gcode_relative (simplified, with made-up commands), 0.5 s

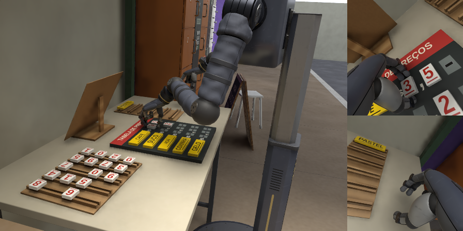R 460 -298 979, 11 21 -97, 99 -9 10, 43, tips 15 18 125, 24 75 126, 6 76 125, -10 40 66, -22 39 59. L 446 104 886, 0 0 -100, -98 -18 0, 42, tips 14 -18 125, 24 -75 126, 6 -75 125, -10 -43 56, -22 -42 51. Base. Camera -164 1169 1344, 40 -86 -32, -89 -44 6

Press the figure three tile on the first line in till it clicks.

T1 G91 G1 X0.0 Y0.0 Z0.0 A0.0 B0.0 C0.0 S42.7
T2 G91 G1 X25.9 Y4.8 Z7.2 A0.7 B-5.4 C-0.4 S42.1
T2 M100 (ring) 0.3 1.5 5.7
T2 M100 (little) 0.1 1.4 5.9
